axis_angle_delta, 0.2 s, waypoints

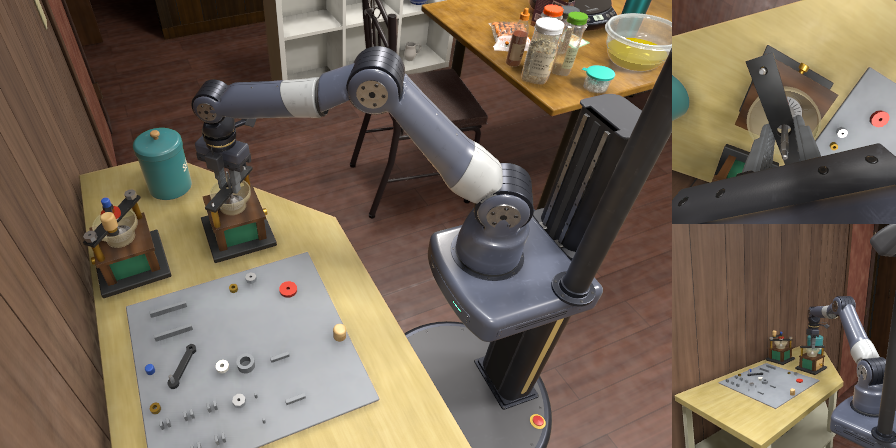R 581 -306 163, 0 -1 -100, -74 68 -1, 27. Base. Camera 645 656 977, -22 -67 -71, -95 33 -1

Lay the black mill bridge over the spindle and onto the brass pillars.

position: 0.0 0.1 -0.3; rotation: 0.71 -0.17 0.69 0.6; gripper: 0.1
base: 0.0 0.0 0.0
